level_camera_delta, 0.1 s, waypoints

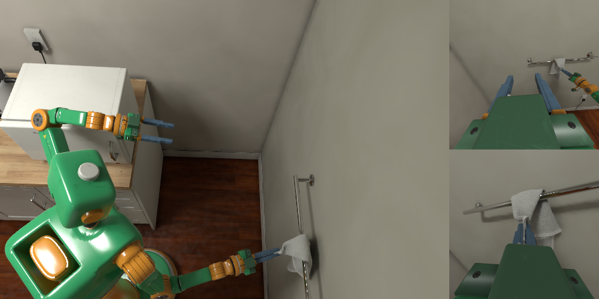R 272 1208 230, 95 3 30, 28 33 -90, 3. L -120 914 547, 97 26 0, 0 1 -100, 48. Camera 2286, 6 88 47, 100 -7 0

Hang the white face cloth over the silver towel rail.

R515561500499500505497 L501500500500499500500
